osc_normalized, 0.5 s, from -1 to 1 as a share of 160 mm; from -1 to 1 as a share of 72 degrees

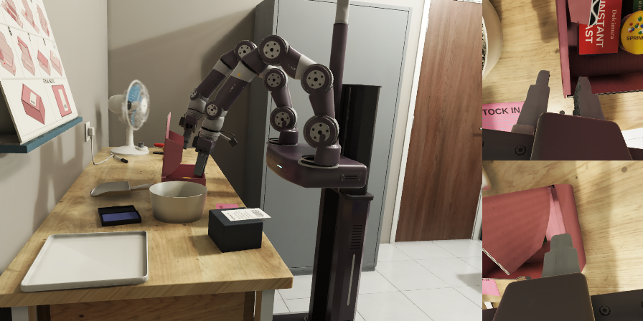R 460 -272 1007, 29 30 -91, -11 -93 -35, 0. L 421 -1 968, 21 -9 -97, -33 -94 2, 29. Base. Camera 565 1300 1281, -21 -96 -20, -98 21 6

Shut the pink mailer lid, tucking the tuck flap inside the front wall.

[-0.001, 0.002, -0.002, 0.000, 0.000, 0.000, 0.99, 0.127, 0.106, 0.047, -0.096, -0.074, -0.592, 0.38, 0.000, 0.000, 0.000]
